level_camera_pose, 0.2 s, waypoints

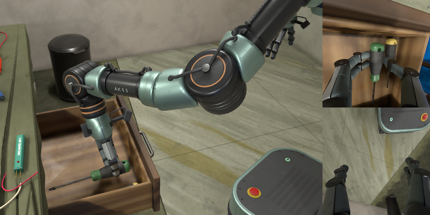R 459 614 1235, 0 100 0, -71 0 -70, 126, tips 0 -75 146, 12 74 147, -12 74 147. L -115 643 633, 25 93 -26, 30 -33 -89, 26, tips 0 22 144, 12 -21 146, -12 -21 146. Camera 693, 0 59 81, 100 0 0
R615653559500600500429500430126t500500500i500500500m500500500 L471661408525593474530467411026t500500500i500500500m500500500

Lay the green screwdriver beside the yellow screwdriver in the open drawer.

L471661408525593474530467410011t500476489i500521492m500519492
